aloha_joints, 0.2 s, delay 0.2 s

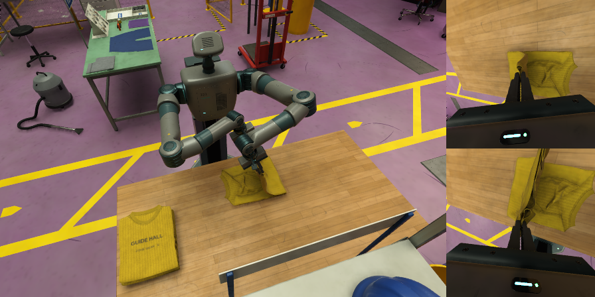R joints 91 10 -87 124 -96 73 112, 394 130 231, -1 36 -93, 4 -93 -36, 4. L joints 105 18 -105 100 -81 99 82, 571 116 239, -2 36 -93, 4 -93 -36, 4. Torso joints 736. Base. Camera 1217 -233 1248, -64 16 -75, 28 96 -4
[1.826, 0.313, -1.830, 1.747, -1.414, 1.719, 1.430, 0.03, 1.580, 0.182, -1.511, 2.165, -1.672, 1.274, 1.954, 0.03, 0.736, 0.000, 0.000, 0.000]

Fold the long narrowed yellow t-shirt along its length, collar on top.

[1.734, 0.099, -1.898, 1.596, -1.452, 1.742, 1.495, 0.04, 1.423, 0.401, -1.564, 2.317, -1.858, 1.165, 1.893, 0.04, 0.736, 0.000, 0.000, 0.000]
